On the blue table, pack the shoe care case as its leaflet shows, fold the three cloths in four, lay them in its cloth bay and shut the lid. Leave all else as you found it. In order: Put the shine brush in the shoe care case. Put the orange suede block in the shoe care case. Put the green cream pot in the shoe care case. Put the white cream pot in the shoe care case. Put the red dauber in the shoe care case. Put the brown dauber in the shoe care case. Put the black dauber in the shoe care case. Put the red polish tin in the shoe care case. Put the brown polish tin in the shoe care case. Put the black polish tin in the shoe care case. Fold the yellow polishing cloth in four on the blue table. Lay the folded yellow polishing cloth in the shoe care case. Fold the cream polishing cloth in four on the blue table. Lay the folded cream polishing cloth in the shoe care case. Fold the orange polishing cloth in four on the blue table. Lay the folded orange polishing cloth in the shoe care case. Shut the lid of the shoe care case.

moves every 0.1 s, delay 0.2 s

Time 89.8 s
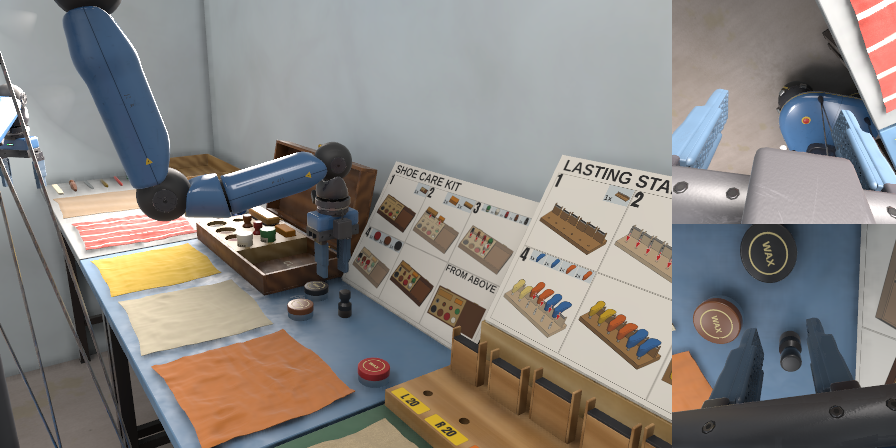C518 R497618526499600501584500554040e421569504 L287598635500600500598500479094e292563558

R503520494
R501517499
R500510500
hold
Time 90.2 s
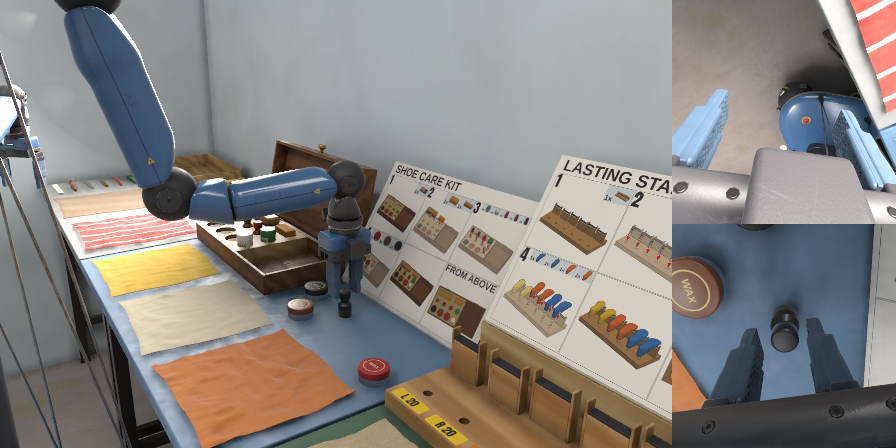C518 R502626518499600501584500554040e424568503 L287598634500600500598500479094e292563558

hold
hold
R500500501500500500460
hold
hold
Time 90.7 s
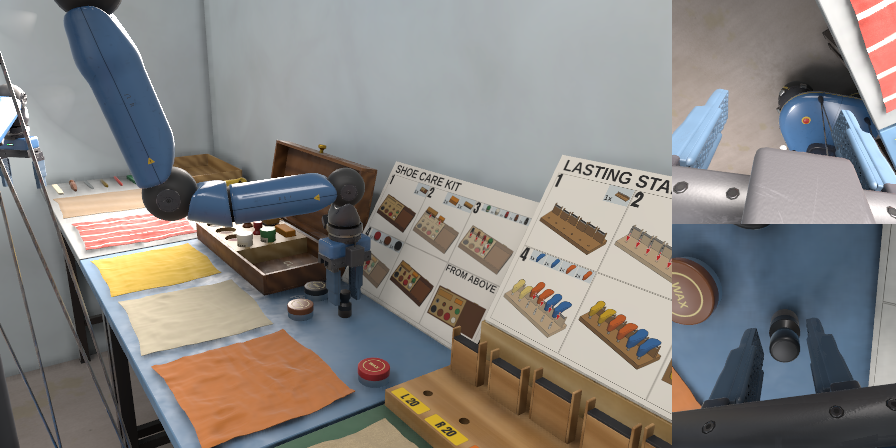C518 R502629518500600501584500554040e424568503 L287598635500600500598500479094e292563558

hold
hold
hold
hold
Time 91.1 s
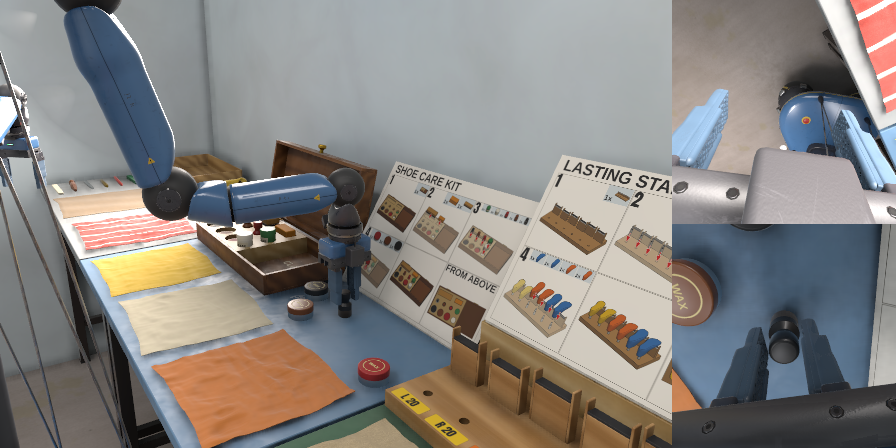C518 R502629519500600501584500554024e424568503 L287598635500600500598500479094e292563558

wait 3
R500486500
R499473501
R494467508
R489468517
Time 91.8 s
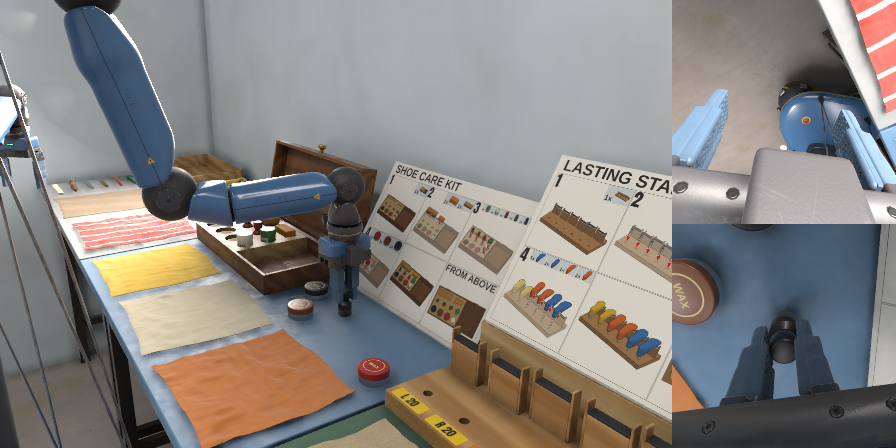C518 R502626519500600501584500554023e424568503 L287598635500600500598500479094e292563558

R483475527
R478484535
R475490539
R475492540
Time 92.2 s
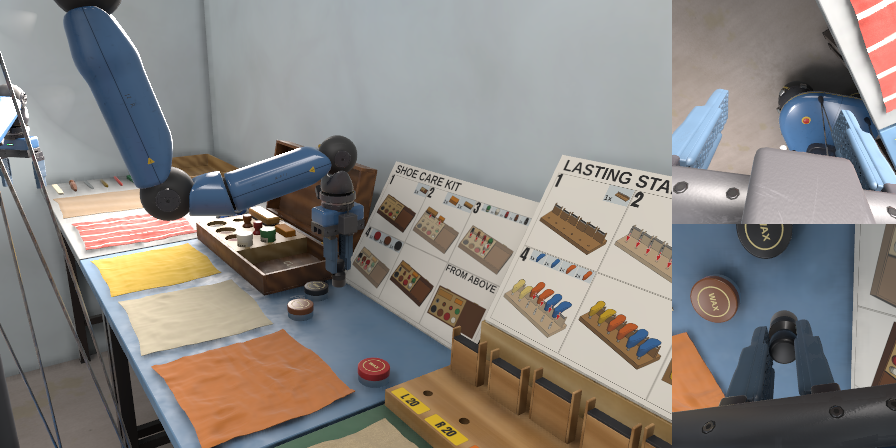C518 R498613526500600501584500554023e422569504 L287598634500600500598500479094e292563558

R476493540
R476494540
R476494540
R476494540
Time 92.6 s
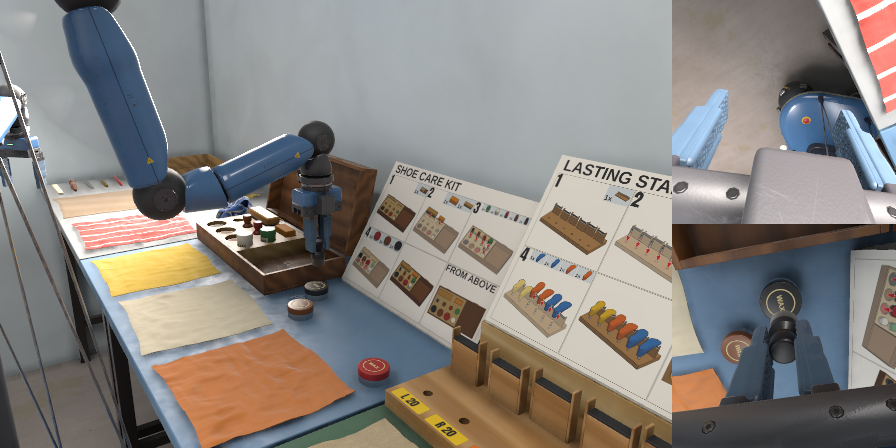C518 R487609543500600500584500554023e418569508 L287598635500600500598500479094e292563558

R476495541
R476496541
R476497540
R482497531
